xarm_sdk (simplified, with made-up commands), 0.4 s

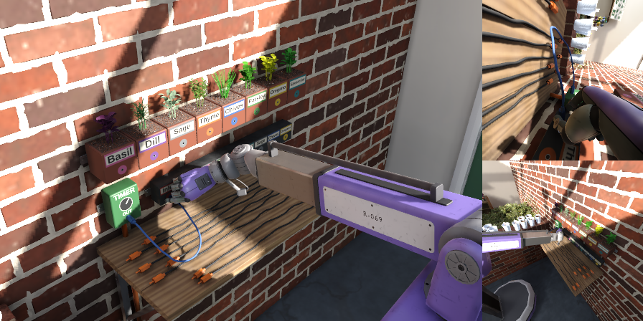R 836 24 87, 83 14 -54, -16 99 1, 0, tips 24 49 116, 14 76 123, 7 33 70, -8 29 64, -18 31 57. Base. Camera -41 696 878, 58 -62 -53, -73 -68 0
arm.set_servo_cartesian([835.8, 24.0, 87.5, 179.1, 57.6, -171.5])
arm.set_gripper_position(0)
arm.move_thumb(24.4, 49.0, 116.5)
arm.move_index(14.3, 75.9, 123.1)
arm.move_middle(7.1, 32.7, 69.9)
arm.move_ring(-8.2, 28.8, 64.3)
arm.move_little(-17.5, 31.2, 56.7)
base.move(0.0, 0.0, 0.0)

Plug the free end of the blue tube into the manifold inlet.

arm.set_servo_cartesian([828.3, 26.4, 89.1, 178.6, 52.5, -175.9])
arm.move_thumb(24.0, 49.9, 116.0)
arm.move_index(14.3, 71.7, 123.1)
arm.move_middle(7.1, 32.8, 69.5)
arm.move_ring(-8.1, 28.9, 63.1)
arm.move_little(-16.8, 31.2, 57.2)
